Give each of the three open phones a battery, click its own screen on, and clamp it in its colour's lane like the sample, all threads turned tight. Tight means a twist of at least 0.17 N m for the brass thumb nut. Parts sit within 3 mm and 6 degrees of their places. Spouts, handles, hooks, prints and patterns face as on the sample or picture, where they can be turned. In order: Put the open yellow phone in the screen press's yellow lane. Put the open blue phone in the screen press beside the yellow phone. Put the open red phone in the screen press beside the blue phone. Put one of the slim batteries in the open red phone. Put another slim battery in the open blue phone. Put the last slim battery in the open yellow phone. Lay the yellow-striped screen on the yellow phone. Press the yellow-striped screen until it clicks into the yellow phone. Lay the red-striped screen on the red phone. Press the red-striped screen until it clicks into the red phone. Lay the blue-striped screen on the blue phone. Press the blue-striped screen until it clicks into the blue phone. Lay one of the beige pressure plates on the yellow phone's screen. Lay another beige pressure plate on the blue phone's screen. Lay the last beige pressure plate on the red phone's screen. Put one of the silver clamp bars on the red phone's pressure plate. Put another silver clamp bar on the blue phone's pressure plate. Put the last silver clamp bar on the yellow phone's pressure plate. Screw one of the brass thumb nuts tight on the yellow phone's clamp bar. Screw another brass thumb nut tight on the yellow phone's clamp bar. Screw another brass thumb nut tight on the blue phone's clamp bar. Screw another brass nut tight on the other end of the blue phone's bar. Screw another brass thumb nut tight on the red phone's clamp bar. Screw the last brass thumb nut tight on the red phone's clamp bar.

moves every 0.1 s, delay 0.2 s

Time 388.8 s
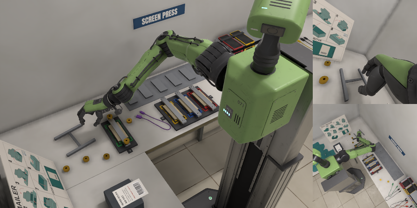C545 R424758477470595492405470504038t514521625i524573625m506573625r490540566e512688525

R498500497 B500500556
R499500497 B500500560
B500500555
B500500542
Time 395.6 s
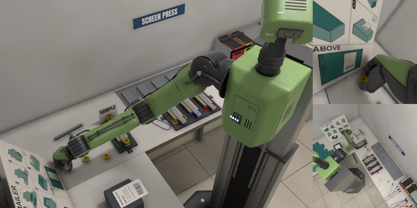C545 R401782435500600500413500549020t515530625i524565626m506565625r490541559e488722459

R501489500i499493498e500489500
Rm500496499r500501499
Ri499492498
Rt502511497
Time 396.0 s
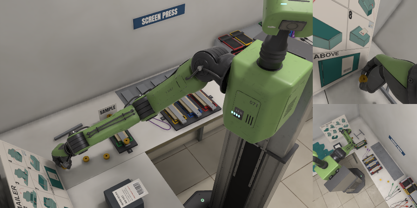C545 R401777435500600500413500548020t515530624i524565626m506565625r490542556e488717459

hold
hold
R507497499501497501500
R516495498501494502500
R526491499502491504500
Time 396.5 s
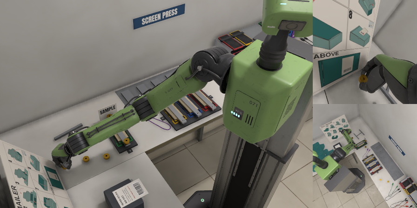C545 R401777435500600500413500548020t515530624i524565626m506564625r490543556e488717459

R535487498502487505500
R541485498502485505500
R543485498502484504500
R543485498502483504500
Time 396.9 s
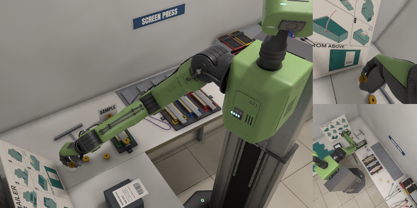C545 R412773434494600503407494536020t515530624i524565626m506564625r490543556e496719471

R542486498502483503500
R535490498501486501500
R525495499500490500500
R513499499500495500500
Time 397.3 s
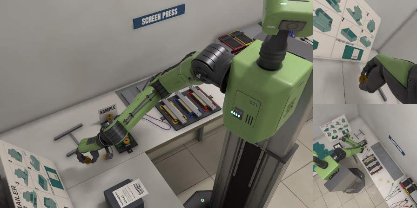C545 R428767434488599504402487514020t515530624i524565626m506564625r490543556e504714490

hold
hold
hold
B500500499
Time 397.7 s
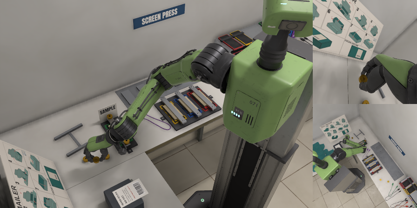C545 R437764433486599503401486502020t515530624i524565626m506564625r490543556e506710495

B500500490
B500500473
R500500501 B500500455
B500500443
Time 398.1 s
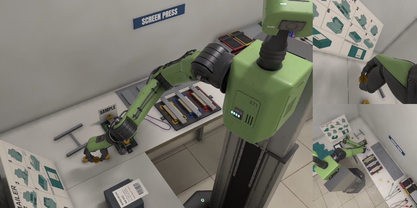C545 R437765433486599503401486502020t515530624i524565626m506564625r490543556e507711496

R501500502 B500500440
B500500444
R500499499 B500500455
B500500470
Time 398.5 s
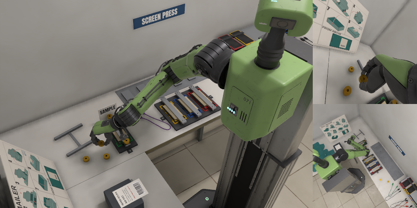C545 R440765458487599505403486519020t515530624i524565626m506564625r490543556e519710508

B499500488
R499499498 B492500499
B480500502
B466500501
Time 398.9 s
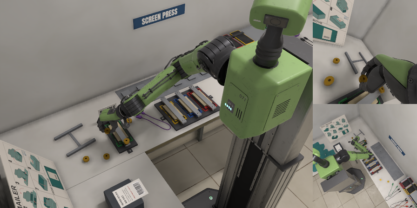C545 R444765472488599506405486528020t515530624i524565626m506564625r490543556e527710514

B455500501
B446500500
B441500500
B439500500
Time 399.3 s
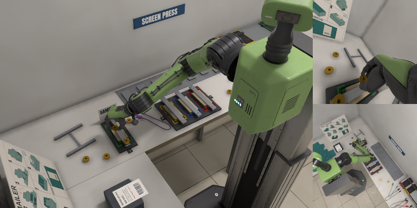C545 R455765478488599507405486528020t515530624i524565626m506564625r490543556e538711520

B440500500
B444500500
B451500500
B461500500
